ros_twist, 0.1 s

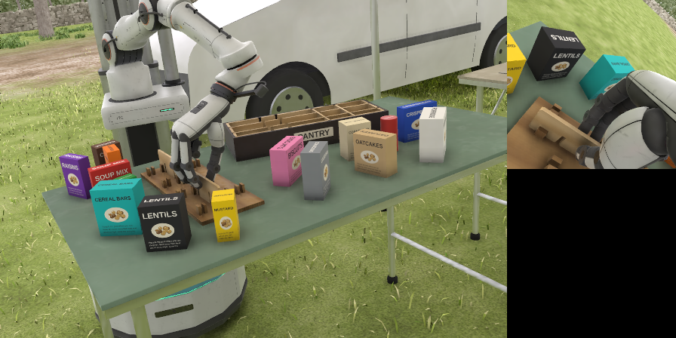R 804 140 65, 2 -8 -100, 29 -95 8, 13, tips 21 49 177, 34 84 178, 9 84 178, -14 57 94, -30 56 85. Base. Camera 1948 50 491, -92 17 -34, 23 97 -12

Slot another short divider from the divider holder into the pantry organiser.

twist: {linear: {x: 0.000, y: 0.000, z: 0.000}, angular: {x: 0.00, y: 0.00, z: 0.00}}
gripper: {position: 0.013}
thumb: {thumb_x: 0.000, thumb_y: 0.000, thumb_z: 0.000}
index: {index_x: 0.000, index_y: 0.000, index_z: 0.000}
middle: {middle_x: 0.000, middle_y: 0.000, middle_z: 0.000}
ring: {ring_x: 0.000, ring_y: 0.000, ring_z: 0.000}
little: {little_x: 0.000, little_y: 0.000, little_z: 0.000}
cmd_vel: {linear: {x: 0.000, y: 0.000}, angular: {z: 0.00}}
